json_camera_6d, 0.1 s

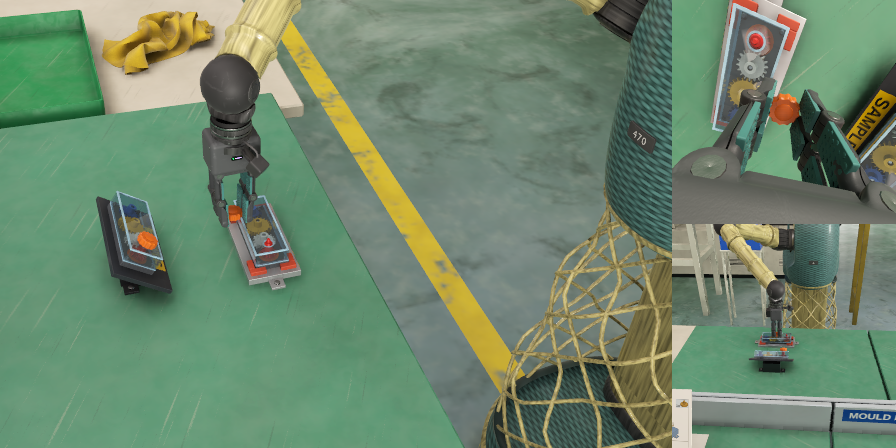R -170 -27 1391, -6 77 63, -92 21 -34, 27. Base. Camera 961, 4 -78 -63
{"arm": {"position": [-0.170, -0.027, 1.391], "rotation": [0.390, 0.600, -0.698, -0.919, 0.205, -0.337], "gripper": 0.027}, "base": [0.000, 0.000, 0.000]}

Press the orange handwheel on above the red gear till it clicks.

{"arm": {"position": [-0.130, -0.014, 1.377], "rotation": [0.353, 0.610, -0.709, -0.934, 0.189, -0.303], "gripper": 0.011}, "base": [0.000, 0.000, 0.000]}
